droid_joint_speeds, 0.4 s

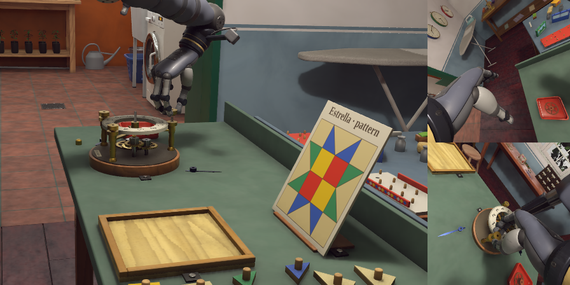R joints 94 32 -116 55 115 -109 -168, 543 -331 921, -1 1 -100, -99 -13 1, 15, tips 15 32 124, 24 62 125, 5 62 125, -10 43 56, -22 42 51. L joints 84 6 -60 77 43 -99 56, 631 -25 1109, 0 0 -100, -100 0 0, 96, tips 15 12 123, 21 -106 124, 4 -106 125, -13 -107 122, -28 -104 102. Torso joints 692. Base. Camera -137 -1465 1230, 55 79 -28, 83 -56 5

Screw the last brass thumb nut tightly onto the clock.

[-0.03, 0.00, 0.00, 0.00, -0.02, 0.04, 0.01, 1.00, 0.000, 0.000, 0.000, 0.000, 0.000, 0.000, 0.000, 0.000, 0.000, 0.000, 0.000, 0.000, 0.000, 0.000, 0.000, 0.00, 0.00, 0.00, 0.00, 0.00, 0.00, 0.00, 0.00, 0.000, 0.000, 0.000, 0.000, 0.000, 0.000, 0.000, 0.000, 0.000, 0.000, 0.000, 0.000, 0.000, 0.000, 0.000, 0.000, 0.000, 0.000, 0.000]
